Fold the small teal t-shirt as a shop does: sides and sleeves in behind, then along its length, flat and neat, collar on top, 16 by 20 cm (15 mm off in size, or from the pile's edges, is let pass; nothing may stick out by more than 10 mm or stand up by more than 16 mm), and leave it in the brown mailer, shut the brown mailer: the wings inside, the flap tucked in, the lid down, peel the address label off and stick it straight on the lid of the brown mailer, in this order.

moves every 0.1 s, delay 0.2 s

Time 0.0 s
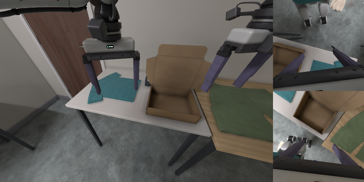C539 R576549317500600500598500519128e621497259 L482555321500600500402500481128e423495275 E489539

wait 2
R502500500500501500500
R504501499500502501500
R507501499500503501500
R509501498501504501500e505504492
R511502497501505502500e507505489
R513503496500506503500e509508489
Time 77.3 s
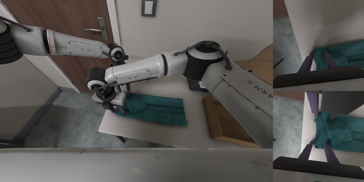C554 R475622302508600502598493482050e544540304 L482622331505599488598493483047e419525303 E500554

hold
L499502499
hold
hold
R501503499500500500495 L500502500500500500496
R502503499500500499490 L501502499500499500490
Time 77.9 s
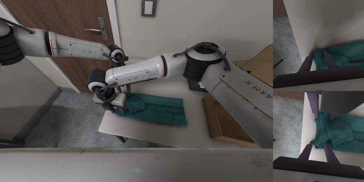C554 R475622302508600502598493482050e543540304 L482622331506599489598492483047e419525303 E500554

R503502499 L502502499499499499490
R504502499499500499490 L503501500499500499495
R504503499499500499500 L503501500
R503502499499500498490 L504502499500500499490
R504502499 L504501499500500498490
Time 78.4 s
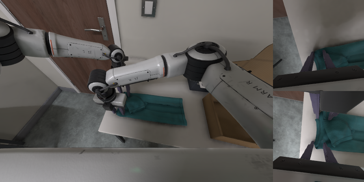C554 R476622302508600502598492482040e544540304 L483622331507599488598491483037e419525303 E500554

R504502500500500498490 L504501499499500498490
R505502500500500498500 L503502499499500499496
R504502499499501498490 L503502499499500498490
R504502499499501497500 L503501499499500497490
R504502499499500497490 L503502499499500497490
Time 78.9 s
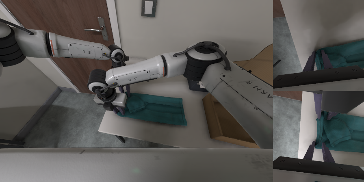C554 R477622301511599502598490482030e544540304 L484622331509599488598489484028e419526303 E500554

R504502499499500497493 L503502499500499497500
R504502499499500497490 L504501499500499497491
R505502499500500497493 L505501499499500498491
R506501499500500497494 L505501499499500499491
R505501499 L503501500500500499495
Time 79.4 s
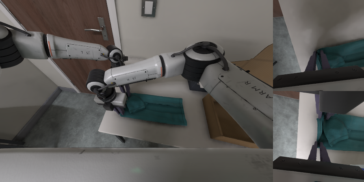C554 R479622301515599501597485482007e542539304 L486622331515598488597484484011e417527303 E500554

L501501500500500499495
hold
R501502500
R501502500499500500490
L500502500
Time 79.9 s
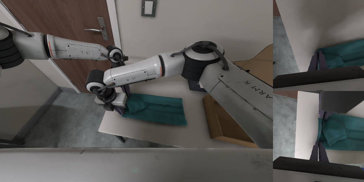C554 R480622301517598501597483482005e542539304 L487622330516598487597482484007e417527303 E500554

hold
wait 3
R501497500 L500497500
R502492500 L500492500
R502487500 L502486500500500501500
R503483500 L503483500
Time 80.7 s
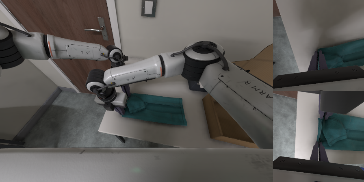C554 R480621301517599500597483482004e542538304 L487621330516598487597482484007e417527302 E500554

R505481499500500500500 L505481499
R507480498501500501500 L507480499500500501500
R510479498501500502500 L509479499
R512479498500500502500 L511479499500500502500
R514480498500500502500 L514480498500500502500
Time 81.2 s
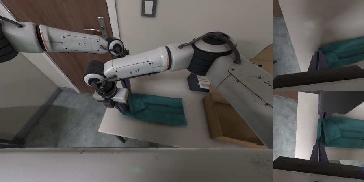C554 R483611300516599502597485482004e548532305 L489611330514598487597484484007e419521302 E500554

R515481497500500502500 L516480498501501502500
R517481497500500503500 L517481497501501502500
R519483496501500503500 L519482497500500503500
R521484496501500503500 L520484497500500503500
R523485496501500503500 L521486497501500503500
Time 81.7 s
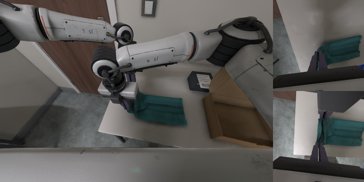C554 R492600299510599503598491482004e560527306 L499599328510599488598488484007e427515303 E500554

R523487496501500504500 L522487496501501503500
R524489496501500504500 L524488496501501503500
R524491496500500503500 L524490497501500503500
R523492496500500503500 L523492497501500503500e528495498
R521494496501500503500 L521495497500500503500e526497497
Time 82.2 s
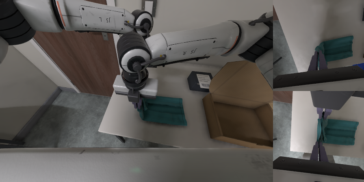C554 R505593297503600505598498482004e578524303 L511593326504599489598494483006e441512303 E500554

R519496497501500503500 L518497497500500502500e523498497
R516498498500499503500 L514498498501500502500
R511499498 L511498499
R506500498500500500500 L506499499
hold
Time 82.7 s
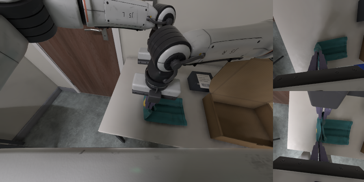C554 R514591295497600507598504483004e591524299 L519591325500599490599499483006e453511301 E500554

hold
hold
hold
R500500500500500501500
hold
R499500500 L499500501 B500500498
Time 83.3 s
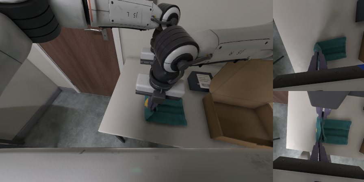C554 R515591295497600507598504483004e592524299 L520590325500599490599498483006e453511301 E500554

B500500495
R498500500500499500500 L498500501 B500500493
R497500501 L496500501500499500500 B500500491
R496500501500499500500 L494500501 B500500488
R495500501500498500500 L493500501500498500500 B500500486
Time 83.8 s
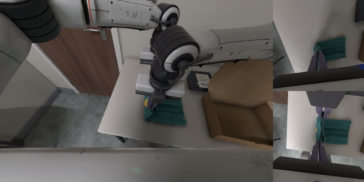C554 R514591295497600507599504484004e591524299 L520590325500599490599498483006e452511302 E500554

R494500501500498500500 L493500501500498501500 B500500484
R493500501500497500500 L491500502500497501500 B500500482
R492500501500497500500 L488500502500497500500 B500500481
R491500501500497501500 L487500502500497500500 B500500479
R490500501500496501500 L486500502500496500500 B500500478
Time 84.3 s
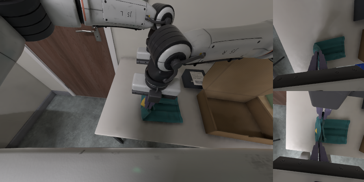C554 R511591296497600507599504488004e588524300 L515591326500599490599499487006e448510302 E500554

R489500501500496500500 L486500501500496500500 B500500477
R488500501500496500500 L484500501500496500500 B500500477
R488500500500496500500e488496503 L482500501500496500500 B500500477
R487500500500496500500 L482500501500496500500 B500500477
R487500501500495500500 L483499501500496500500 B500500477
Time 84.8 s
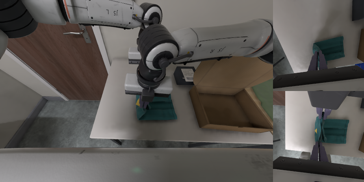C554 R505591296496600507600504495004e583524302 L507591326501599490600499495006e440508302 E500554

R488500501500495501500 L483499501500495500500 B500500478
R488500500500496501500 L483500501500495500500 B500500479
R488500499500496500500 L484500500500496501500 B500500480
R488500499500496500500 L484500499500496501500 B500500481
R490500500500496500500 L485500499500496500500 B500500483
